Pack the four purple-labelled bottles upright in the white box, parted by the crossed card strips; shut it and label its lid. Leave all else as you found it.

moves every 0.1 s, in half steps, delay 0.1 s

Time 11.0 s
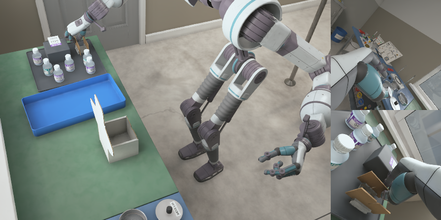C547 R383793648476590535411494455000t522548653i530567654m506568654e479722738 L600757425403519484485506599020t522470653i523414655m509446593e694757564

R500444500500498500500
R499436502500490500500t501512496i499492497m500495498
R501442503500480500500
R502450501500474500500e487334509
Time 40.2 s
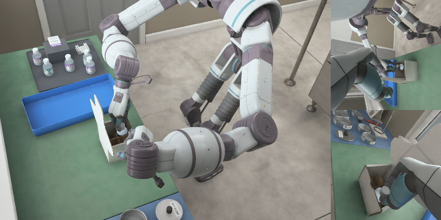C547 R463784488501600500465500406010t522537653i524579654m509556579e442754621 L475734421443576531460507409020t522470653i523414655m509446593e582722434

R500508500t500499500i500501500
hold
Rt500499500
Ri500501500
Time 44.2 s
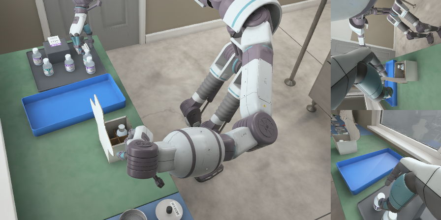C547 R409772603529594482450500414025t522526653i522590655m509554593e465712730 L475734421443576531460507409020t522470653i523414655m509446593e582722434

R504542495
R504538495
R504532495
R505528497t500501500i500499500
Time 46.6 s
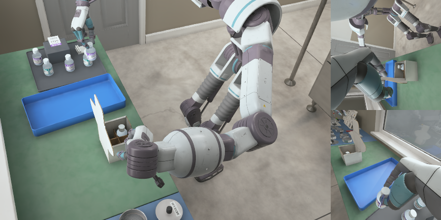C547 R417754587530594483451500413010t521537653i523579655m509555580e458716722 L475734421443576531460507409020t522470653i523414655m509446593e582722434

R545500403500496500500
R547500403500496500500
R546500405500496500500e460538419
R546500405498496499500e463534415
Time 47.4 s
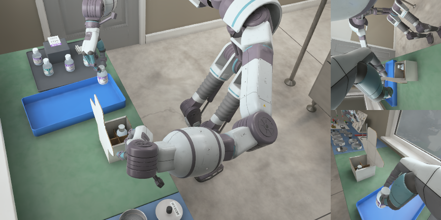C547 R437754545531594485457500410010t522537653i523579655m509556579e440735686 L475734421443576531460507409020t522470653i523414655m509446593e582722434

R544500405
R546502405499496502500
R546502405e486514402
R546504405498496499500e491512401
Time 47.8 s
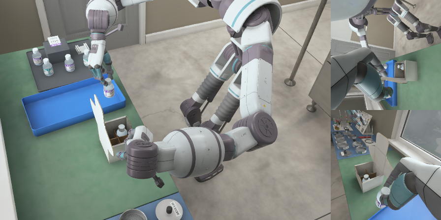C547 R446755524531594487460501409010t522537653i523579655m509556579e436740663 L475734421443577531460507409020t522470653i523414655m509446593e582722434

R544502405498496499500e495512400
R544504405e500512399
R544502405499496502500e504506399
R546504405e510506400
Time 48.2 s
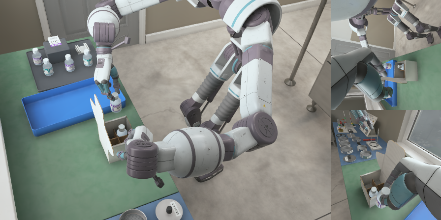C547 R456756503532594487462501408010t522537653i523579655m509556579e434743641 L475734421443577531460507409020t522470653i523414655m509446593e582722434

R545502407497496501500e512502405
R540504418
R534504431498498499500
R523502453
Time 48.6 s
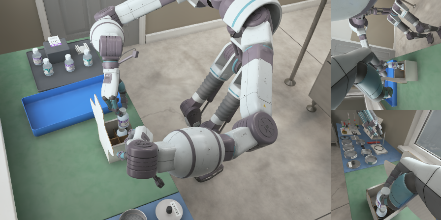C547 R466757483532594488465500406010t522537653i523579655m509556579e437743620 L475734421443576531460507409020t522470653i523414655m509446593e582722434

R513500473
R505498489499500502500
hold
hold
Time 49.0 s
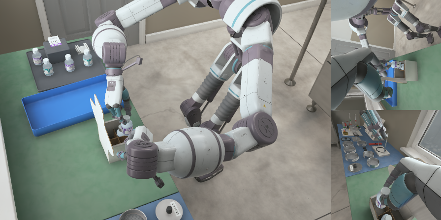C547 R469757475532594489466500406010t522537653i523579655m509556579e438743612 L475734421443576531460507409020t522470653i523414655m509446593e582722434

hold
R498510499498500499500
R500522500
R500540500497500501500
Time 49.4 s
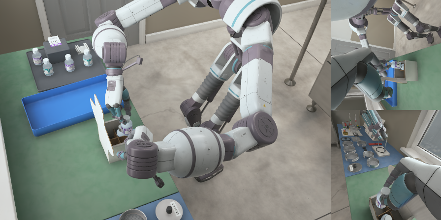C547 R469757475532594488466500406010t522537653i523579655m509556579e439744613 L475734421443576531460507409020t522470653i523414655m509446593e582722434

R500552500
R500562500
R500560500
R497558501e509520513
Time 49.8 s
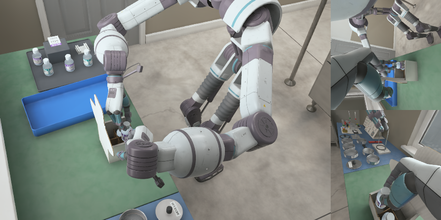C547 R469768475531594487466499406010t522537653i523579655m509556579e441749615 L475734421443576531460507409020t522470653i523414655m509446593e582722434

R496552501
R496548501
R496544501
R496532501
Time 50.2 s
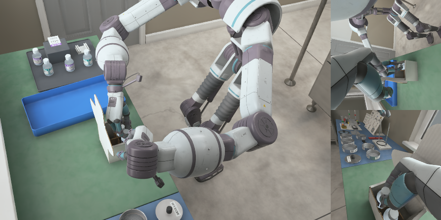C547 R468780476532594487466499406010t522537653i523579655m509556579e443754618 L475734421443576531460507409020t522470653i523414655m509446593e582722434

R500524500t502509498i501491498
R500514500t501503499i501497499
R500508500t500499500i500501500
hold
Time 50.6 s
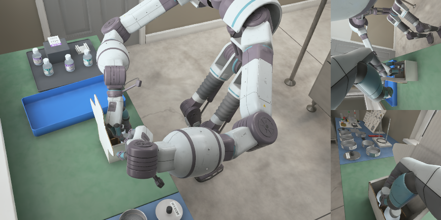C547 R468786476531594487466499406011t522536653i523579655m509556579e445757619 L475734421443576531460507409020t522470653i523414655m509446593e582722434

Rt500499500
R500500500i500501500
Rt500498500i500502500
hold
R500498500m500500501
R500492500i500501500m500499506
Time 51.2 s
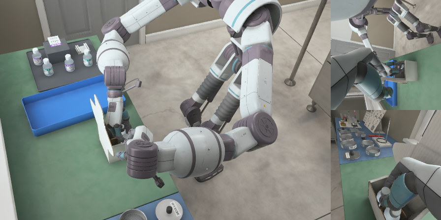C547 R468786476531594487466499406015t522533653i523582655m509556579e445757619 L475734421443576531460507409020t522470653i523414655m509446593e582722434

R500466500m500500507
R499442504t500498501i499502500m500500507
R491436522501498503500t500495501i499505500m500499507
R481446547502496507500t500494500i499506500e470464535
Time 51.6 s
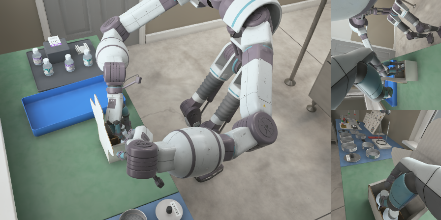C547 R468779476531594487466498406017t521532653i523584655m509555586e443754618 L475734421443576531460507409020t522470653i523414655m509446593e582722434

R467464572501496511500m499499504
R460480590502494513500m499500502
R457490600504494514500
R455490599504494514500
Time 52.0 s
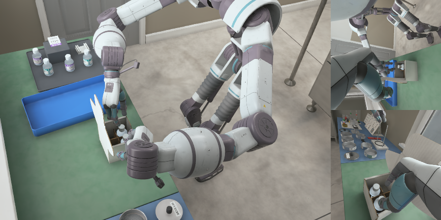C547 R461771490524596489469497405024t521527653i522589655m508554592e438748630 L475734421443576531460507409020t522470653i523414655m509446593e582722434

R457492598504492514500e486470598
R457492598504492516500e488466599
R452490594502494515500e495468597
R448492593502494513500e500470594
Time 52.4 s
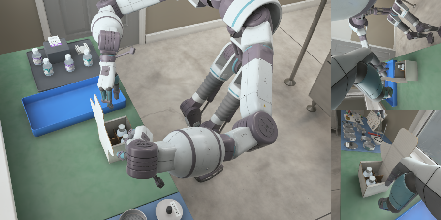C547 R452769512513599491474495404025t521527653i522589655m508554592e435742652 L475734421443576531460507409020t522470653i523414655m509446593e582722434

R441492589504492514500e502466589
R437496583504492514500e506466583
R430496577504494514500e509464578
R425498573504494516500e511466573
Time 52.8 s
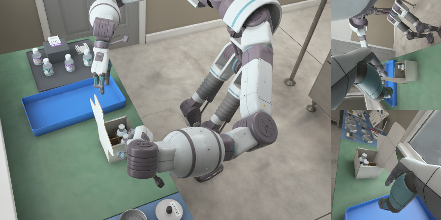C547 R439767531503600493480494402025t521527653i522589655m508554592e436736672 L475734421443576531460507409020t522470653i523414655m509446593e582722434

R423498573504494516500e514468569
R423498573504494514500e515470565
R421496572502494515500e518470564
R421500572502494515500e519472560
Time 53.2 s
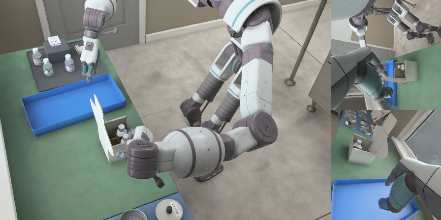C547 R422766548491599495485494401025t521527653i522590655m508554592e439728687 L475734421443576531460507409020t522470653i523414655m509446593e582721434

R421498572502494515500e519470554
R422496570504494516500
R421498572504494516500
R421498572502494515500
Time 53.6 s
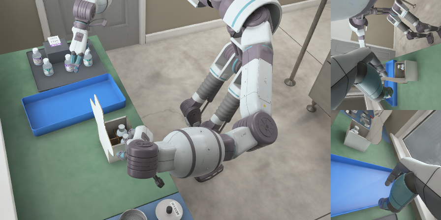C547 R404766564480598496490494401025t521527653i522590655m508554592e443722700 L475734421443576531460507409020t522470653i523414655m509446593e582722434

R421500572502494515500
R423500573504494516500
R423498573504494516500e518476535
R421498572502494515500e516474530
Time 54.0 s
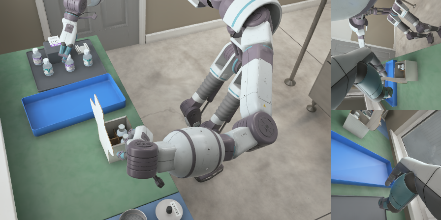C547 R387765580469595496496495400025t521527653i522590655m508554592e448718709 L475734421443576531460507409020t522470653i523414655m509446593e582722434

R421498572502494515500
R421498572502494515500
R421500572504496516500
R421500572504496516500
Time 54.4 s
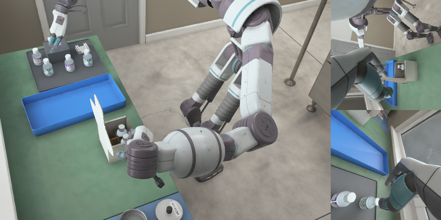C547 R369765596459591496502496400025t521527653i522590655m508554592e452714716 L475734421443576531460507409020t522470653i523414655m509446593e582722434

R424500571504494516500
R425504567502494515500
R438524546502494515500
R454542521502496513500e496510492
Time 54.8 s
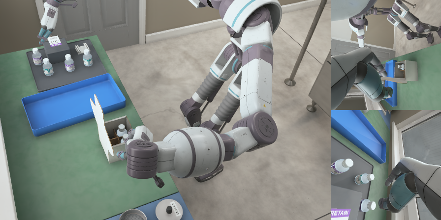C547 R352765611449586495506498400025t521527653i522590655m508554592e454713718 L475734421443576531460507409020t522470653i523414655m509446593e582722434

R473542506501498509500
R485526500502500507500
R494514498
R498504499
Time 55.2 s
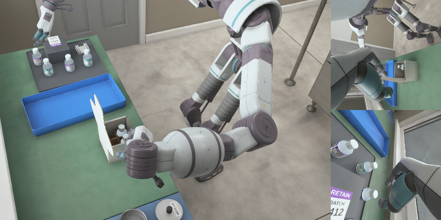C547 R345772614443582495509500400025t521527653i522589655m508554592e453716717 L475734421443576531460507409020t522470653i523414655m509446593e582722434

hold
hold
R494516498
R488532498
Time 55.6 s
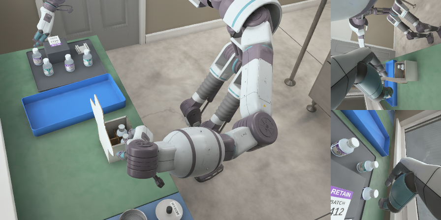C547 R344773614443582495508500400025t521527653i522589655m508554592e453716716 L475734421443576531460507409020t522470653i523414655m509446593e582722434

R486538498
R485534500
R490530499
R494526498t500502500i500497500
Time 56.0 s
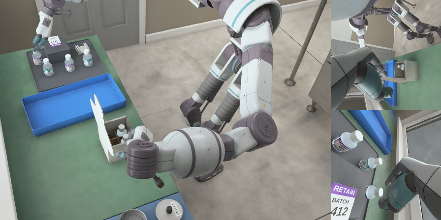C547 R341780614443582496508501400025t521527653i522590655m508554592e452720714 L475734421443576531460507409020t522470653i523414655m509446593e582722434

R496520501t500505500i501494500
R496516501t500508500i501491500
Rt500510500i501490500
R500504500t500510500i500494500
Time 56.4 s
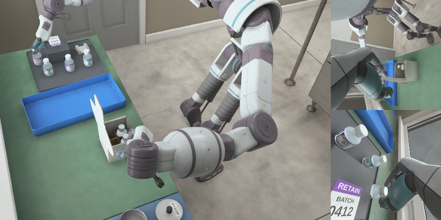C547 R340784614443582495509500400017t521531653i523584655m508554592e451722712 L475734421443576531460507409020t522470653i523414655m509446593e582722434

Rt500501500i500499499
Rt501501499i501493498m500500499
Rt501506498i502488497m500500496
Rt501512496i502486496
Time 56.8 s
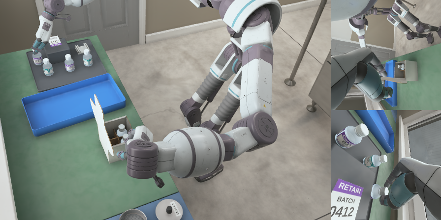C547 R340785614443582496508501400012t521535653i523580655m508554592e451722712 L475734421443576531460507409020t522470653i523414655m509446593e582722434

R500496500m501500496
R500474500t502514497i502487497m501500496
R501446498t502514497i502488497m500500496
R506418495m500500496
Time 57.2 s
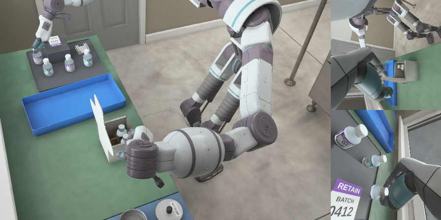C547 R340783614443582496508501400010t521535653i524577654m509554587e451721712 L475734421443576531460507409020t522470653i523414655m509446593e582722434

R511400493m500500496e497462510
R514398490e497462510
R519408481m500500497e496470505
R538440464501502498500
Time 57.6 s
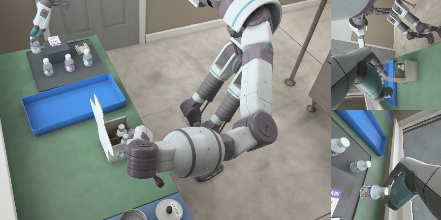C547 R342763612442581496508500400010t521536653i524578655m509554582e451714714 L475733421443576531460507409020t522470653i523414655m509446593e582721434

R554462448500504500500m500501498
R569486433500506500500
R575494427498508499500
R580500424498508499500
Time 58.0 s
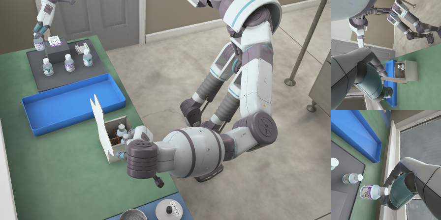C547 R353754602442582498505501400011t521536653i524578655m509555579e451712715 L475734421443576531460507409020t522470653i523414655m509446593e582722434

R580502424500506500500
R579502426500506500500e484510476
R577500426498508499500
R579498426498508499500
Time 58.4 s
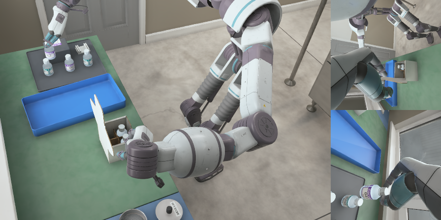C547 R370754585442582501500500400011t521536653i524578655m509555579e448715711 L475734421443576531460507409020t522470653i523414655m509446593e582722434

R580500424501506498500
R580502424501506498500
R578502424500508500500
R579502426500508500500t503513497m500501499e473530433
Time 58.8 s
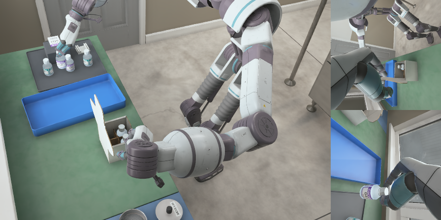C547 R387754569443582503494500400011t521536653i524578655m509555579e443721701 L475734421443576531460507409020t522470653i523414655m509446593e582722434

R579500426500508500500e472528427
R579498426500508500500e474530416
R580500424500508500500e475534411
R580500424500506500500e478532403
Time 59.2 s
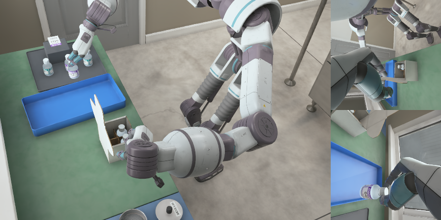C547 R405754553443582507488500401011t522535653i524578655m509556578e437727686 L475734421443576531460507409020t522470653i523414655m509446593e582722434

R578500424502506501500e479530397
R580500424502508501500e484530390
R580500424500508500500e489528388
R580502424500508500500e494524385
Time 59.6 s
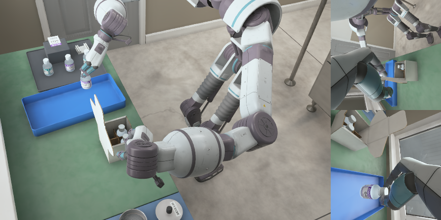C547 R422754536444582510482500402011t522535653i524578655m509556578e433734663 L475734421443577531460507409020t522470653i523414655m509446593e582722434

R579500426500508500500
R579500426500508500500
R578500424500506500500
R570500421500506500500e516508381
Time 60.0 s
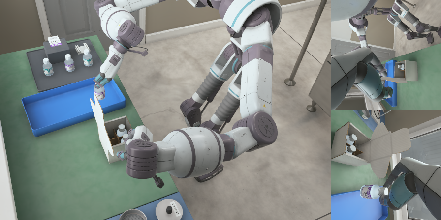C547 R439755520445582514476500403011t522535653i524578655m509556578e433740638 L475734421443577531460507409020t522470653i523414655m509446593e582722434

R559502418500508500500e519502384
R540506410500508500500e525502391
R523506405500506500500e527498399
R507506410499506502500e524494415
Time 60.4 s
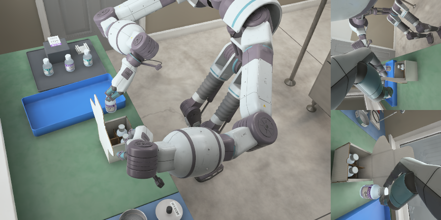C547 R452755501446582517470500405011t522535653i524578655m509556578e437741613 L475734421443577531460507409020t522470653i523414655m509446593e582722434

R497508422499504502500e523494432
R494506444498502499500e516494455
R496502465498502499500
R496502486
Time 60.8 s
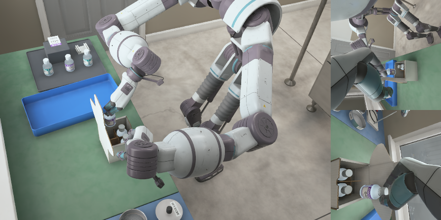C547 R452757484446582520466501406011t522535653i524578655m509556578e442740597 L475734421443576531460507409020t522470653i523414655m509446593e582722434

hold
hold
hold
R497508495499500502500
